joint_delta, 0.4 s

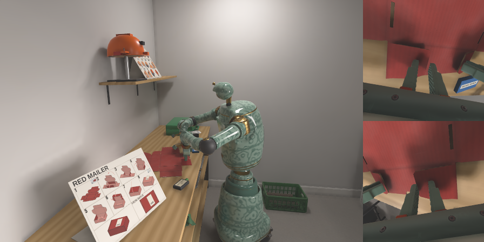R joints 76 40 -73 117 -128 88 47, 445 -66 35, 0 42 -91, 0 -91 -42, 20. L joints 91 41 -91 117 -117 72 55, 446 63 36, 1 -43 -90, -1 -90 43, 20. Torso joints 226. Base. Camera 562 1564 668, -6 -97 -23, -100 7 -3

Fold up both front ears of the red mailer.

R524471463486462536514501 L516464474485467536518501 B500500500
